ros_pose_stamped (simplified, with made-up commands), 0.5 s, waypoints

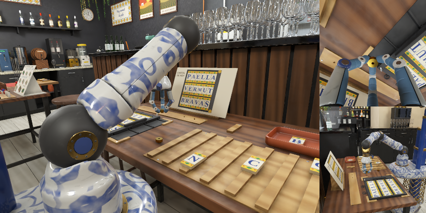R 537 250 59, 0 0 -100, -17 99 0, 19, tips 0 -18 146, 15 9 146, -15 8 147. Base. Camera -63 -344 291, 68 69 -25, 70 -71 -4
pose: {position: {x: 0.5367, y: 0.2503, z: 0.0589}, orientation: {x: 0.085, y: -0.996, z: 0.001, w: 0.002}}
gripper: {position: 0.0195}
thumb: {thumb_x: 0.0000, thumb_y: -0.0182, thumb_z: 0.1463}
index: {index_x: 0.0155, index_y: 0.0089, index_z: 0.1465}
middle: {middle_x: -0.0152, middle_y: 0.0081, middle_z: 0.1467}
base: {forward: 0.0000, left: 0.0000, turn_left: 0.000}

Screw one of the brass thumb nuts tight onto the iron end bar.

pose: {position: {x: 0.5640, y: 0.3128, z: 0.0624}, orientation: {x: 0.380, y: -0.925, z: -0.002, w: -0.003}}
gripper: {position: 0.0051}
thumb: {thumb_x: 0.0000, thumb_y: -0.0082, thumb_z: 0.1420}
index: {index_x: 0.0022, index_y: 0.0014, index_z: 0.1392}
middle: {middle_x: -0.0012, middle_y: 0.0011, middle_z: 0.1394}
base: {forward: -0.0001, left: -0.0001, turn_left: 0.000}
